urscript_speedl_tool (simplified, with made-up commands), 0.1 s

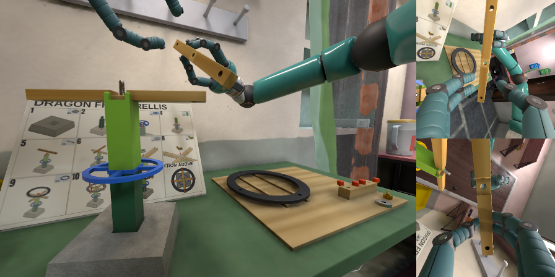R -42 -157 374, -73 -31 -61, 55 -79 -25, 17, tips 0 -17 145, 12 17 146, -12 17 147. L -70 -153 258, 70 42 58, 60 -79 -15, 37, tips 0 28 145, 12 -26 146, -12 -26 146. Base. Head -40 6. Camera 229, 0 10 99, 100 0 0

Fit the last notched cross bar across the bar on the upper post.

right: speedl(in_tool([-0.044, -0.010, 0.051, -0.24, -0.19, 0.11]), a=5)
right: rq_move(252)
right: set_thumb([0.000, 0.000, 0.000])
right: set_index([0.000, 0.000, 0.000])
right: set_middle([0.000, 0.000, 0.000])
left: speedl(in_tool([0.000, 0.000, 0.000, 0.00, 0.00, 0.00]), a=5)
left: rq_move(179)
left: set_thumb([0.000, 0.000, 0.000])
left: set_index([0.000, 0.000, 0.000])
left: set_middle([0.000, 0.000, 0.000])
set_base([0.000, 0.000, 0.00])
set_head([0.00, 0.00])
